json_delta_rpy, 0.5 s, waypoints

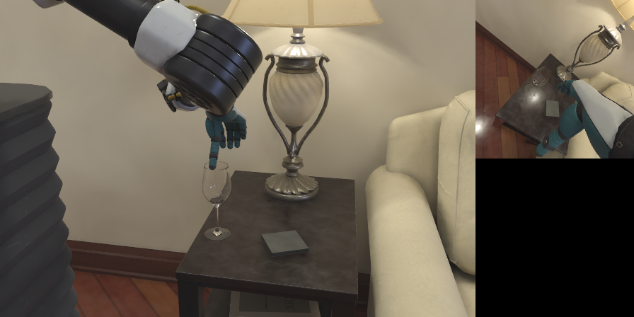R 351 -385 302, 0 -1 -100, 100 3 0, 96, tips 15 -22 118, 21 115 119, 4 116 120, -13 116 117, -28 113 96. Camera -635 -636 671, 92 19 -35, 21 -98 0

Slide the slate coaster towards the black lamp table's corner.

{"arm": {"position": {"x": 57.2, "y": -43.9, "z": -13.4}, "rotation": {"roll": -1.4, "pitch": 0.6, "yaw": 7.4}, "thumb": {"thumb_x": 0.0, "thumb_y": 13.1, "thumb_z": 4.4}, "index": {"index_x": -0.1, "index_y": -8.8, "index_z": 2.7}, "middle": {"middle_x": 0.0, "middle_y": -5.0, "middle_z": 1.1}, "ring": {"ring_x": -0.1, "ring_y": -1.5, "ring_z": 0.3}, "little": {"little_x": -0.1, "little_y": -1.4, "little_z": 0.7}}}
